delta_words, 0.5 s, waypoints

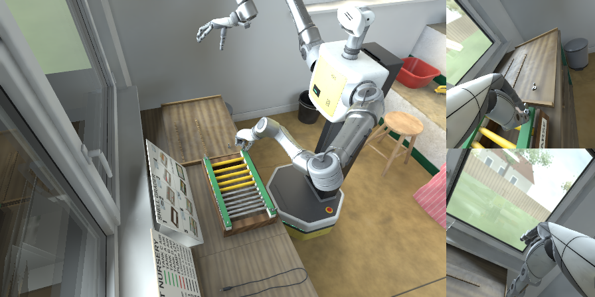R -57 607 1284, -42 90 -12, -90 -43 -11, 104, tips 9 -10 133, 25 112 135, 7 113 135, -11 113 131. L 113 980 932, -1 100 0, 83 1 -56, 1, tips 16 -36 134, 18 -58 134, 7 -47 80, -11 -44 71. Base. Camera 1101, 0 73 69, 100 0 0

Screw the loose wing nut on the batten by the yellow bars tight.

R left 2 down 1 away 1 tipaway 0t500500500i500500500m500500500r500500500 L down 9 away 2 cw 38 open 14t500500499i496473504m500500501r500500500
